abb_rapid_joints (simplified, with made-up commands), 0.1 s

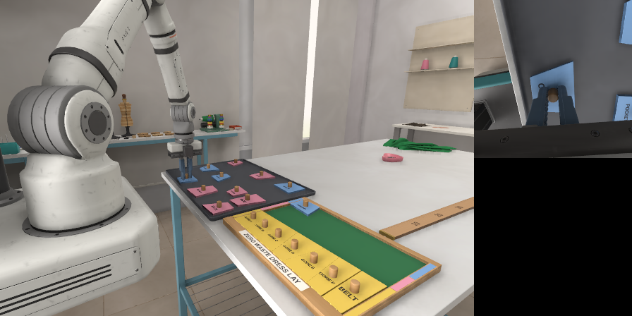R joints -44 38 116 1 25 139, 399 330 24, 0 1 -100, 99 -10 0, 12. Torso joints 488. Base. Camera 54 -505 318, 54 80 -25, 83 -56 0
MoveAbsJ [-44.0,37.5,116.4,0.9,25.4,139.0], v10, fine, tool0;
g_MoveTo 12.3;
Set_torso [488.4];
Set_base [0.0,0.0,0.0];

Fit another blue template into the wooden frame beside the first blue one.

MoveAbsJ [-44.0,37.1,116.5,0.8,25.7,139.1], v20, fine, tool0;
g_MoveTo 0.3;
Set_base [-0.2,0.0,0.0];
